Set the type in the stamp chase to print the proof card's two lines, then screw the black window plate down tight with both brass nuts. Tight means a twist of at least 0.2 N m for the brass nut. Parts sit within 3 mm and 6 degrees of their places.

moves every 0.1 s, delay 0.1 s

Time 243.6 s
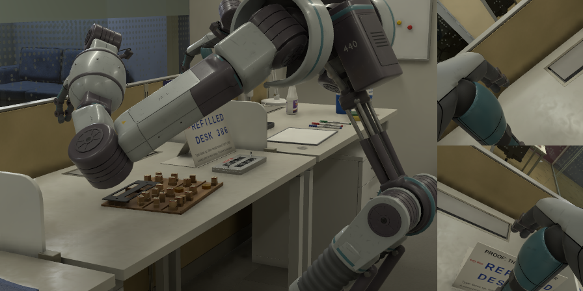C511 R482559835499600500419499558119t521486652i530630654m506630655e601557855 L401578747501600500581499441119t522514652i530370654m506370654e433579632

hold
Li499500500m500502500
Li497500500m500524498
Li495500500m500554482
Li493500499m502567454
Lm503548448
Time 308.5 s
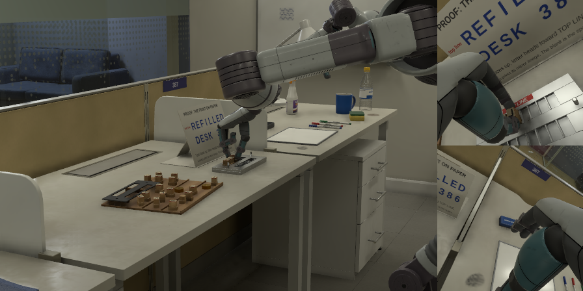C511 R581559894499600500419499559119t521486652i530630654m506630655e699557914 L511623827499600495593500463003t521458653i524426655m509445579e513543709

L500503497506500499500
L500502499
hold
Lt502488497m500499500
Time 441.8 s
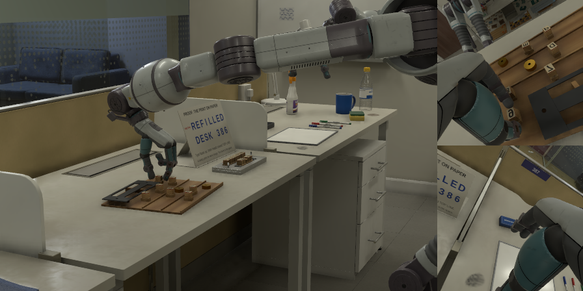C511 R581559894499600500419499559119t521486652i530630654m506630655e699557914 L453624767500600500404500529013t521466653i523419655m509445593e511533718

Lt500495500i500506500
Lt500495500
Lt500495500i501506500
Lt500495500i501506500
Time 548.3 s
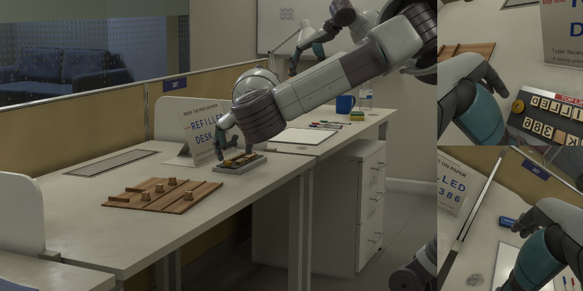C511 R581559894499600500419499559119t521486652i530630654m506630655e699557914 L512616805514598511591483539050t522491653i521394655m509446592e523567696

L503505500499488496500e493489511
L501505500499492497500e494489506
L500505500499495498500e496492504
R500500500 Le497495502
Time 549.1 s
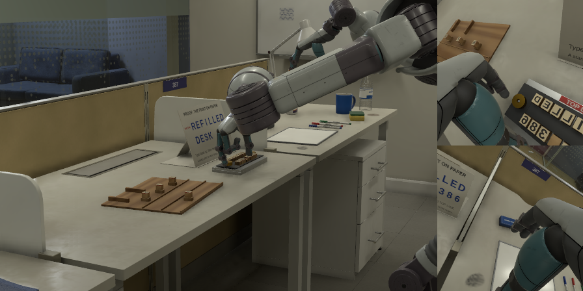C511 R581559894499600500419499559119t521486652i530630654m506630655e699557914 L513618805517598511582480554050t522491653i521394655m509446592e521562699

L506502503e498497503
L516504509e495490510
L516504512e491483514
L501502509e491481509
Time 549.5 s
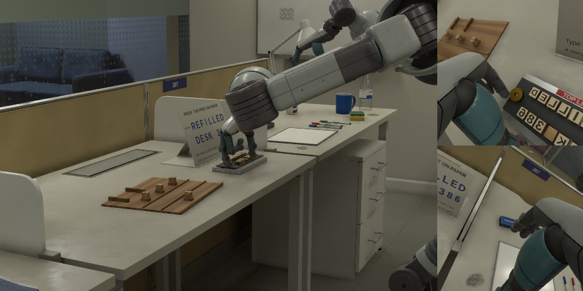C511 R581559894499600500419499559119t521486652i530630654m506630655e700557914 L518619808517598511582480554051t522491653i521394655m509446592e519559703

L488501507e494488506
L484500511i502501500e498495508
L489500517e499499513
L496499520i503505500
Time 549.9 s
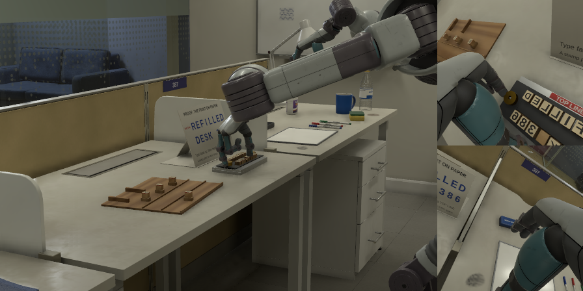C511 R580559894499600501419499559119t521486652i530630654m506630655e700557914 L513620811517598511581480554053t522491653i520388654m509446592e517555706

L496500515
L488499504i503511501
L487499490i504515502
L502499475i504515501
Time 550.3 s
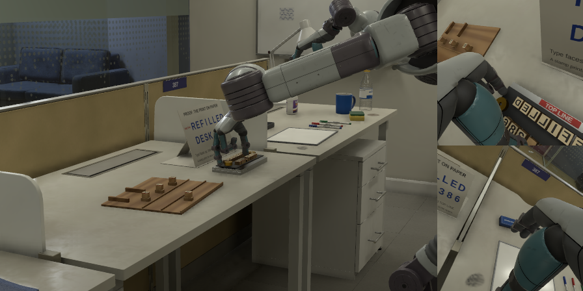C511 R581559894499600500419499559119t521486652i530630654m506630655e700557914 L509619812517598511581480554050t522491653i522394655m509446592e517555707

L519501474i501504500e502499473
L528500490501501500500i499497500e501501492
L521500507i498495500e496493509
L503500511e494487512
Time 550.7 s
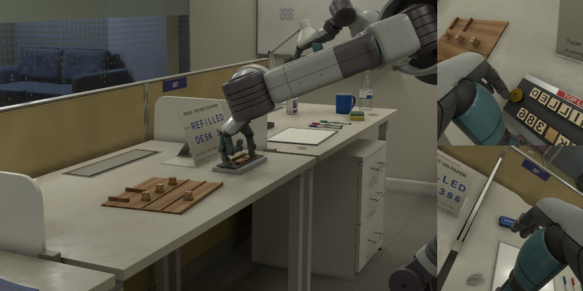C511 R581559894499600500419499559119t521486652i530630654m506630655e700557914 L518620807517598512582479553050t522490653i522395655m509446592e517555703

L486500509e495488508
L483500511e498495509
L488500517i502502500
L496500520i503505501
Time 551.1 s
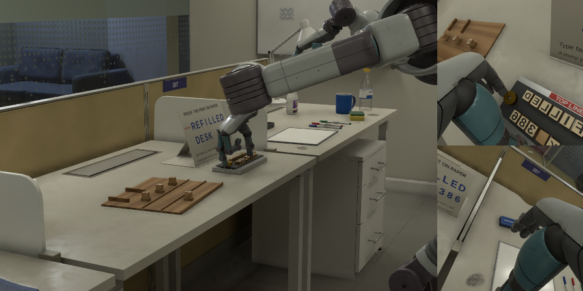C511 R580559894499600501419499559119t521486652i530630654m506630655e700557914 L513620811517598511582479554053t522490653i520388654m509446592e516551706

L496500516i503507501
L487499504i503511501
L487499491i504515501
L502499475i504515501e501495473
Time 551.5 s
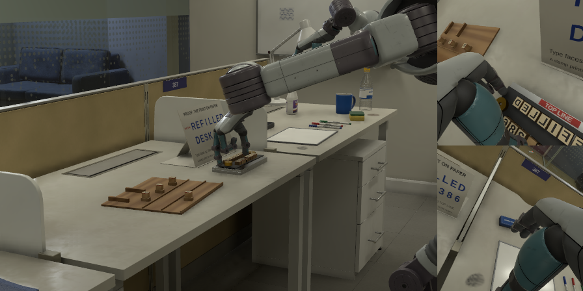C511 R581559894499600500419499559119t521486652i530630654m506630655e700557914 L509619812517598511582480554052t522491653i521391654m509446592e516551707

L519500474i502510501e502498475
L528500490i500501500e502504493
L521500507i499497500e500505509
L502500511i499495500
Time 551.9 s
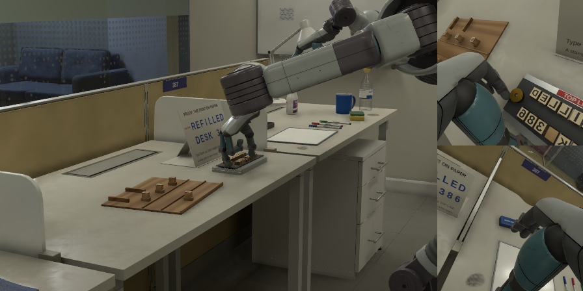C511 R581559894499600500419499559119t521486652i530630654m506630655e700557914 L518619807517598512582479553049t522490653i522397655m509446592e516552703

L486500510i499496500
L483500512
L488500518
L496500520
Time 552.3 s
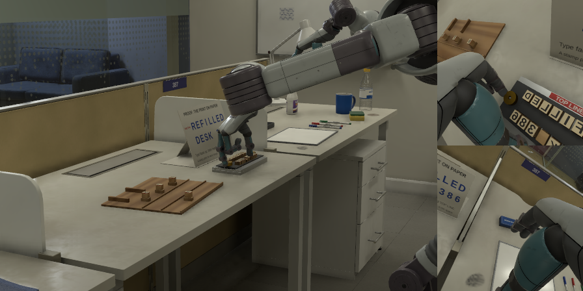C511 R580559894499600501419499559119t521486652i530630654m506630655e699557914 L513620811517598511582479554053t522490653i520388654m509446592e516552706

L496500516i503507501
L487499504i503511501
L487499491i504515501e499494487
L501500475i504515501e501494474
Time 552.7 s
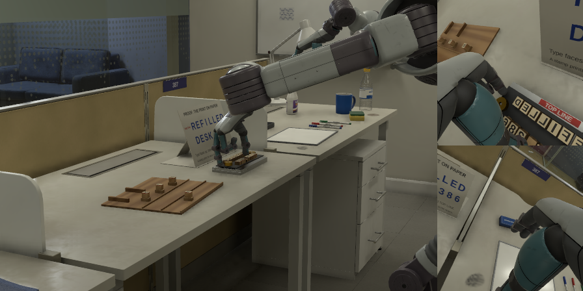C511 R581559894499600500419499559119t521486652i530630654m506630655e700557914 L510619812517598511582479554050t522491653i522394654m509446592e515551707

L519501474i501504500e502498475
L528500491i499497500
L521500507
L502500511i499496500
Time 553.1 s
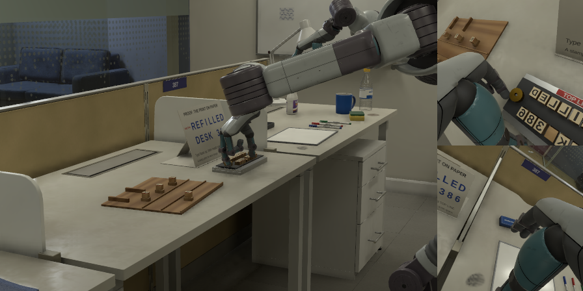C511 R581559894499600500419499559119t521486652i530630654m506630655e700557914 L518620807517598512582479553050t522490653i522395655m509446592e516552703

L486500509
L483500512
L488500517
L496500520i503505501
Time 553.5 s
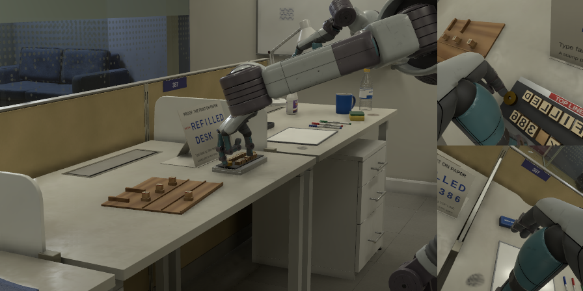C511 R580559894499600501419499559119t521486652i530630654m506630655e699557914 L513620811517598511582479554053t522490653i520388654m509446592e516552706

L496500516i503508501
L488499504i503511501e499496501
L487499490i504515502e499492487
L502500475i504515501e501494473
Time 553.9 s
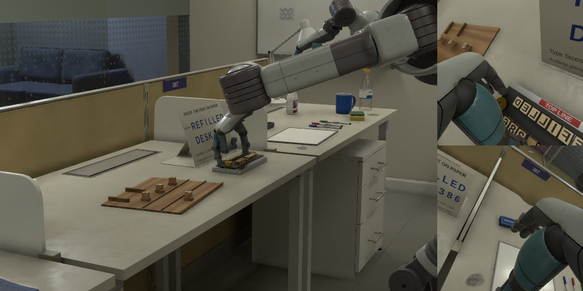C511 R581559894499600500419499559119t521486652i530630654m506630655e700557914 L509619812517598511582480554050t522491653i522394655m509446592e515551707

L519501474i501503500e502499475
L528500491i499497500
L521500507i498496500
L502500511i499497500
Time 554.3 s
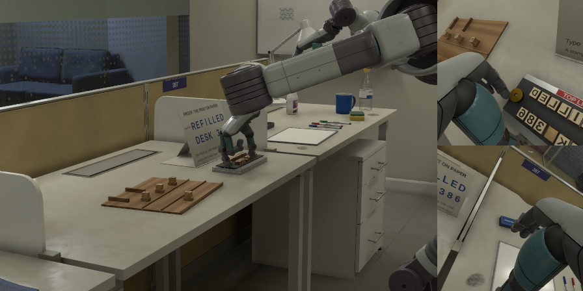C511 R581559894499600500419499559119t521486652i530630654m506630655e700557914 L518619807517598512582479553050t522490653i522395655m509446592e516552703

L487500509
L483500511
L488500517i502502500
L495500521i503505500
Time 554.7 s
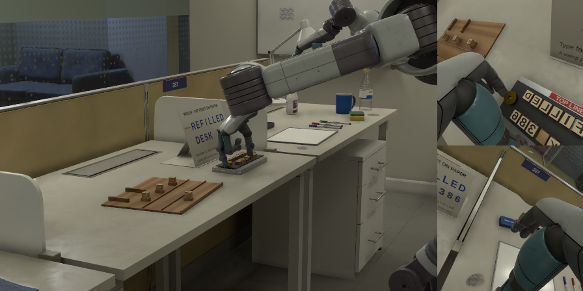C511 R580559894499600501419499559119t521486652i530630654m506630655e699557914 L513620811517598511582479554053t522490653i520388654m509446592e516552706

L496500516i503507500
L488500504i503511501e498494501
L488499490i504515502
L502499475i504515502
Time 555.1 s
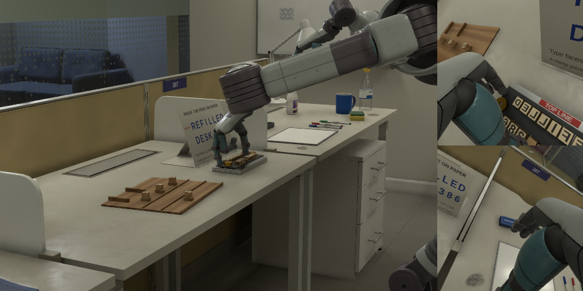C511 R581559894499600500419499559119t521486652i530630654m506630655e700557914 L509620812517598511582480554052t522491653i521391654m509446592e515551707

L513500472i502510501
L511500482i499500500
Li499496500
Li499494500
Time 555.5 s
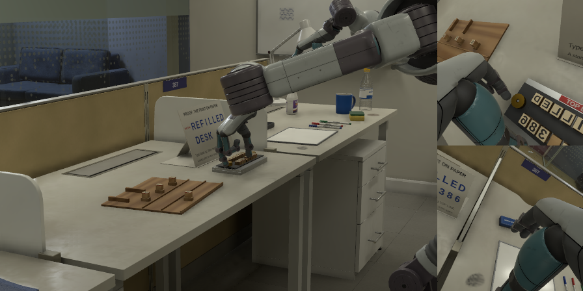C511 R581559894499600500419499559119t521486652i530630654m506630655e700557914 L513619805517598512582479553048t522490653i522398655m509446592e516551700

hold
hold
hold
L500500499
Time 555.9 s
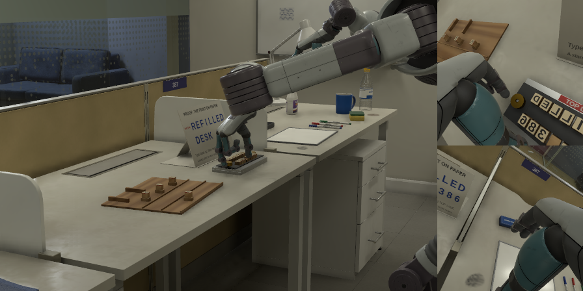C511 R581559894499600500419499559119t521486652i530630654m506630655e700557914 L513620805517598511582479553050t522490653i522394655m509446592e516551700

L500500499
hold
hold
L512500506
L521499512
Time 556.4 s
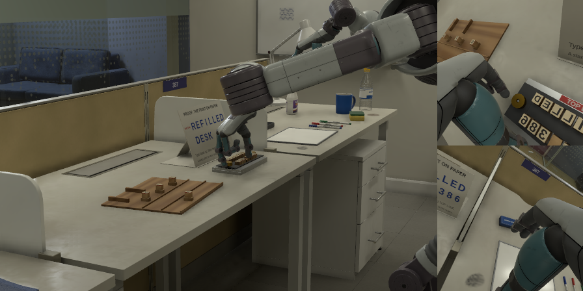C511 R581559894499600500419499559119t521486652i530630654m506630655e699557914 L513620805517598511582479553050t522490653i522394655m509446592e516551700

L511500512e499502514
L492500509e498496508
L483500509i500501500
L485500514i502501500
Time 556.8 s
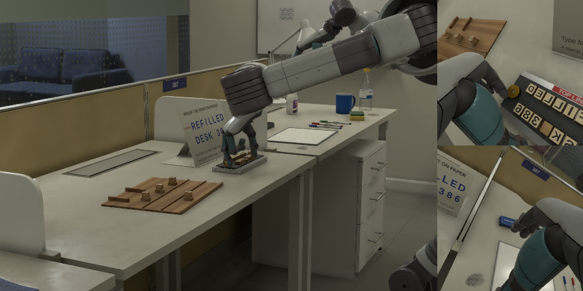C511 R581559894499600500419499559119t521486652i530630654m506630655e700557914 L516619808517598511582480554051t522490653i520391655m509446592e516551704

L493500518
L498500519i503506500
L492499508i502508500
L485499496i504513501
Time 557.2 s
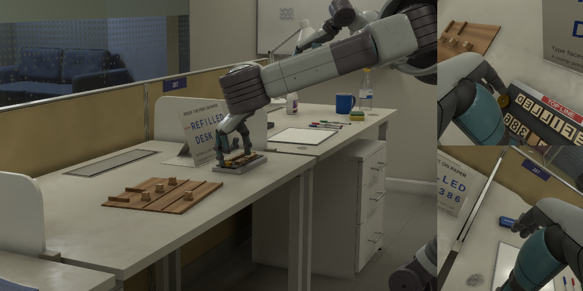C511 R580559894499600500419499559119t521486652i530630654m506630655e699557914 L512620814517598511581480554055t522490653i519383653m509446592e516552709

L495499480i504516501e500494478
L513501471i501504501e502496471
L526500482i499498500e502501484
L527500501i499496500e501505504
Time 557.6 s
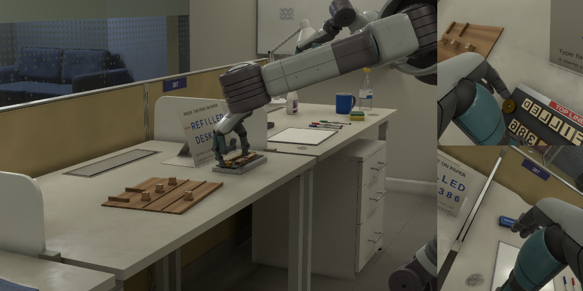C511 R580559894499600500419499559119t521486652i530630654m506630655e700557914 L513619806517598511582479553049t522491653i523397655m509446592e516551701

L510501510i499497500
L491501510
L483500510
L486499514
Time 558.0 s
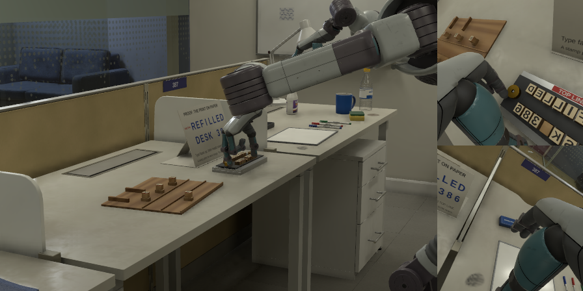C511 R581559894499600500419499559119t521486652i530630654m506630655e699557914 L516620808517598511582480554052t522490653i520391654m509446592e516552704

L493500518
L498500519i503506501
L491500509i503509501
L485499496i504514501
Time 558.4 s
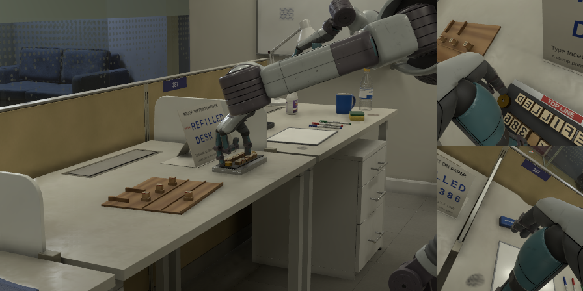C511 R580559894499600500419499559119t521486652i530630654m506630655e699557914 L512620814517598511582480554056t522490653i519383654m509446592e516552709

L495499480i505516501e500493478
L513500471i503512500e502496471
L525501482i499500500e502501484
L526501501i498496500e501505504
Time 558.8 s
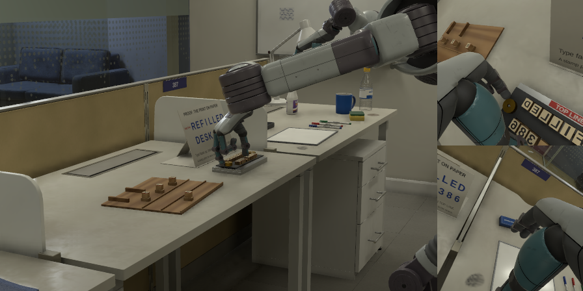C511 R580559894499600500419499559119t521486652i530630654m506630655e700557914 L513619806517598511582479553047t522491653i524400655m509446592e516551701

L510500511
L491500510i499497500
L483500510
L485499514i502500500
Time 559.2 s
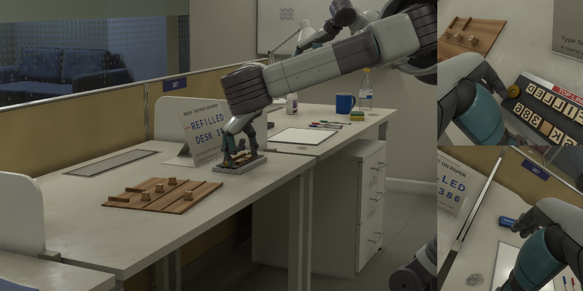C511 R581559894499600500419499559119t521486652i530630654m506630655e700557914 L516619808517598511582480554051t522490653i520392654m509446592e516552704

L493500518
L498500519i503506501
L491500509i502508501
L485499496i504513502
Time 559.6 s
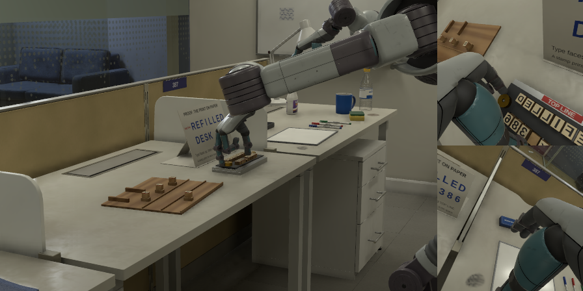C511 R580559894499600500419499559119t521486652i530630654m506630655e699557914 L512620814517598511582480554055t522490653i519383653m509446592e516552709

L495500480i504515501e500494478
L513501471i503510500e501495471
L525501482i499499500
L526499501i499496500
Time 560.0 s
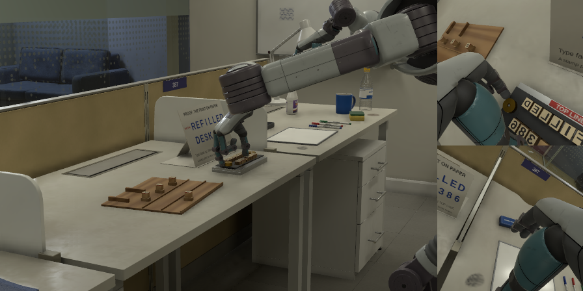C511 R580559894499600500419499559119t521486652i530630654m506630655e700557914 L513620806517598511582479553048t522491653i523399655m509446592e516551701

L510500511
L492501510i499498500
L483500510
L485499514
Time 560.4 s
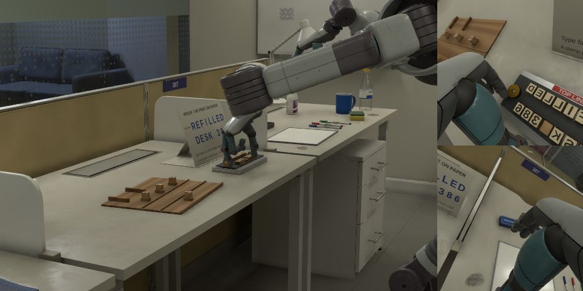C511 R581559894499600500419499559119t521486652i530630654m506630655e699557914 L516620808517598511582480554051t522490653i520392654m509446592e516552704

L492500519i502503500
L498501519i503506500
L491500509i503509501e499496506
L485499496i504513501e499493493
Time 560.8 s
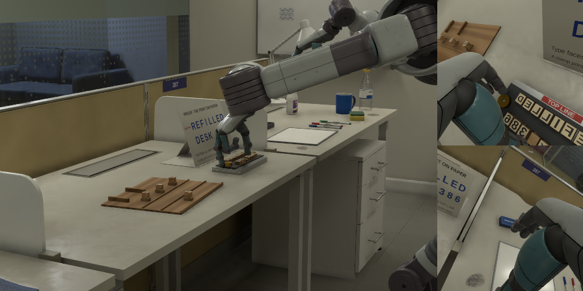C511 R580559894499600500419499559119t521486652i530630654m506630655e699557914 L512620814517598511582480554056t522490653i519383653m509446592e516552709

L494499480i504515502e500494478
L513501470i502506500e502498471
L525500482i499498500
L526499502
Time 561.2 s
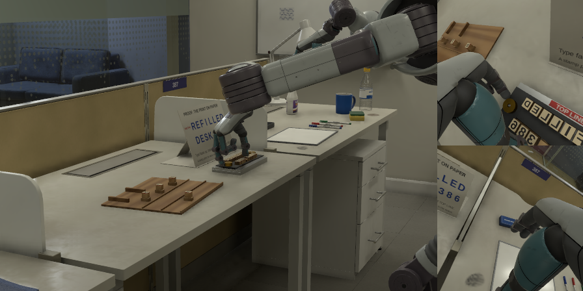C511 R580559894499600500419499559119t521486652i530630654m506630655e700557914 L513620806517598511582479553048t522491653i523398655m509446592e516551701

L511501511
L492501510i499498500
L483500509
L484499514i502499500
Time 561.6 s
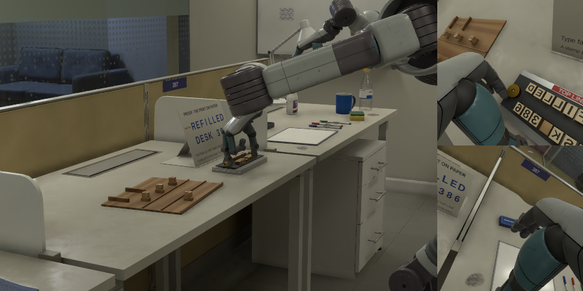C511 R581559894499600500419499559119t521486652i530630654m506630655e699557914 L516619808517598511582480554051t522490653i520392654m509446592e516552704

L492500519
L497500519i503506501
L492501509i502509501e498495506
L485500494i501511501
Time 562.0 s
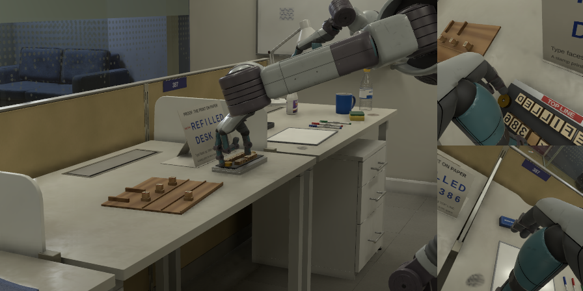C511 R580559894499600500419499559119t521486652i530630654m506630655e699557914 L512619814517598511582479554053t522490653i522388654m509446592e515552709

L495500477i501508501
L510500468i500502500
L514500476i499498500
L506500490i499497500
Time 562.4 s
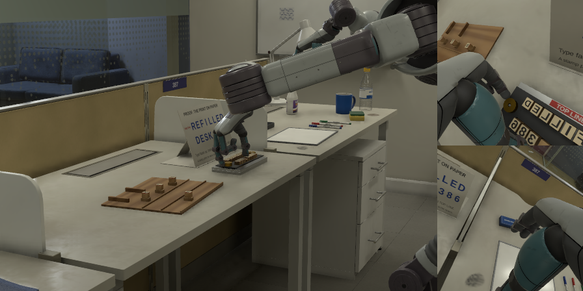C511 R580559894499600500419499559119t521486652i530630654m506630655e700557914 L512619805517598512582479553049t522491653i522397655m509446592e516551700

Li499497500
hold
hold
hold
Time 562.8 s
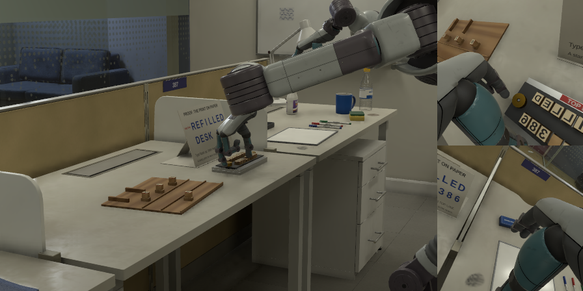C511 R581559894499600500419499559119t521486652i530630654m506630655e700557914 L513620805517598511582479553050t522490653i521394655m509446592e516551699

L512499506
L520499513e499503516
L510500513
L491500509
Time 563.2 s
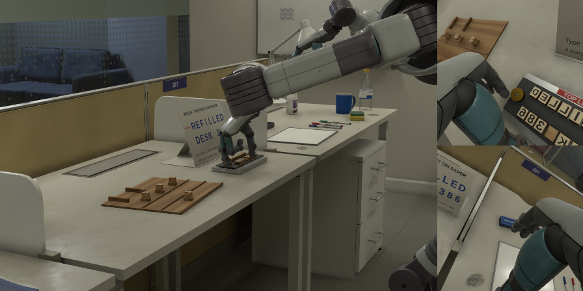C511 R581559894499600500419499559119t521486652i530630654m506630655e699557914 L518619807517598512582479553050t522490653i521394655m509446592e516552704

L484500509
L486500514i502502500
L493501518
L498501519i503506500
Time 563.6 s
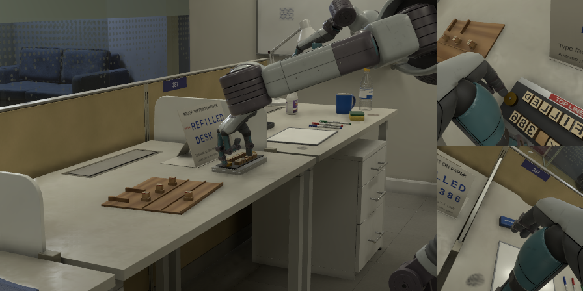C511 R580559894499600501419499559119t521486652i530630654m506630655e699557914 L513619811517598511582479554053t522490653i520389654m509446592e516552707

L492500508i503508501
L485499496i504513501
L495499480i505516501e500493478
L513501470i501504500e502496471
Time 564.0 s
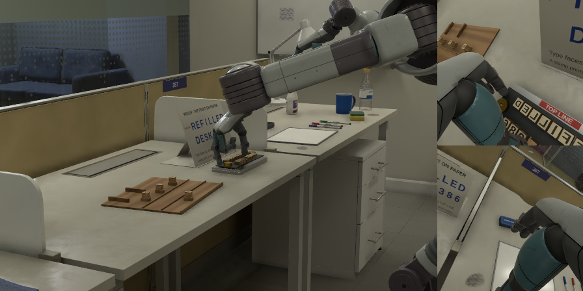C511 R581559894499600500419499559119t521486652i530630654m506630655e700557914 L509619813517598511582480554050t522491653i523396655m509446592e516551706

L526500482i499498500e502501484
L527500501i498495500e501505505
L510500511
L491501509
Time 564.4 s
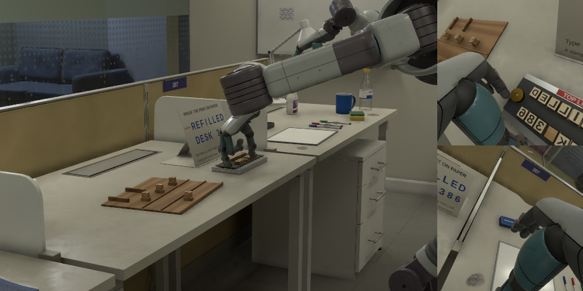C511 R581559894499600500419499559119t521486652i530630654m506630655e700557914 L518619807517598512582479553050t522490653i522395654m509446592e516552704

L483500509
L486500514
L493501519i502503501
L497501519i503506501
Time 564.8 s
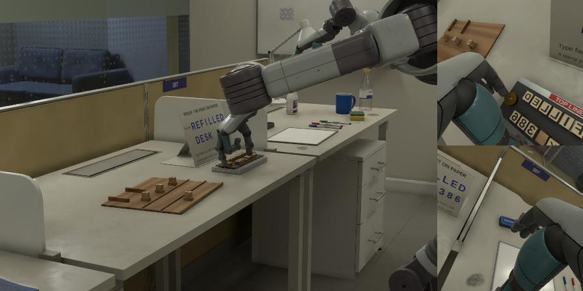C511 R580559893499600501419499559119t521486652i530630654m506630655e699557914 L513619811517598511582479554053t522490653i520389654m509446592e516552707

L491501509
L485500494i502510501
L494500476i500506501e500494477
L512500469i499501500e501494471
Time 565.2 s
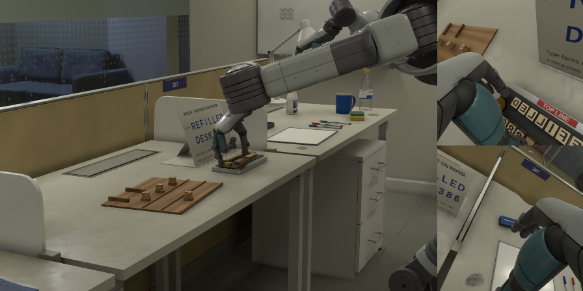C511 R581559894499600500419499559119t521486652i530630654m506630655e700557914 L509619813517598511582480553049t522490653i523396655m509446592e516551706

L526500482i499498500
L527499502i499497499
L511501512
L491501510
